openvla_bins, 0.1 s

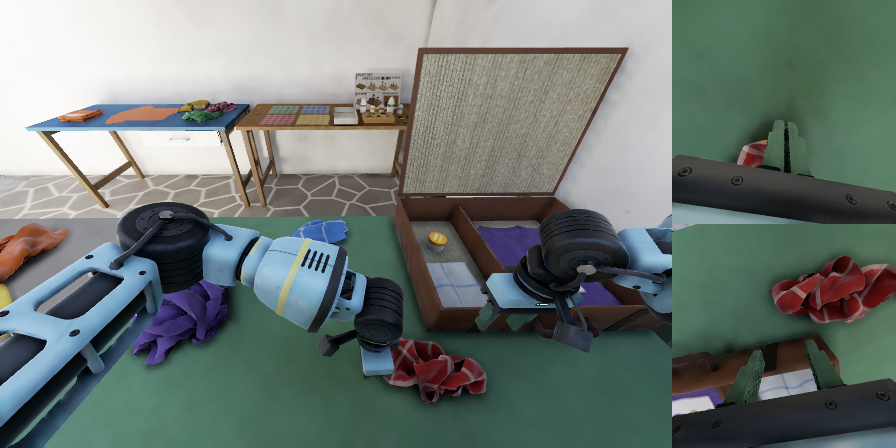R 304 184 419, -1 76 65, -100 0 -1, 50. L 68 285 474, 1 76 66, -5 -65 75, 3. Base. Head 0 41. Camera 1377, 0 -75 -66

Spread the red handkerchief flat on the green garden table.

128 128 128 128 128 128 116 124 115 120 128 128 128 13 128 128 128 128 128
